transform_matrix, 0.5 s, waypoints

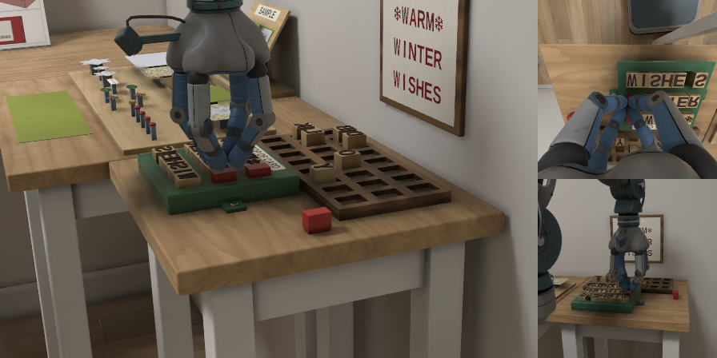R 473 -264 60, 0 0 -100, 76 65 0, 8, tips 0 -14 158, 15 0 158, 0 14 158, -16 0 158. Base. Camera 155 -1108 337, 38 86 -33, 91 -41 -4
matrix: -0.651 0.759 0.001 0.473 0.759 0.651 0.001 -0.264 0.000 0.002 -1.000 0.060; gripper: 0.008; thumb: 0.000 -0.014 0.158; index: 0.015 0.000 0.158; middle: 0.000 0.014 0.158; ring: -0.016 0.000 0.158
base: 0.000 0.000 0.000

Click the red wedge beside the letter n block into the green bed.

matrix: -0.651 0.759 0.001 0.473 0.759 0.651 0.001 -0.265 0.000 0.001 -1.000 0.042; gripper: 0.000; thumb: 0.000 -0.006 0.158; index: 0.006 0.000 0.157; middle: 0.000 0.006 0.157; ring: -0.007 0.000 0.157
base: 0.000 0.000 -0.001
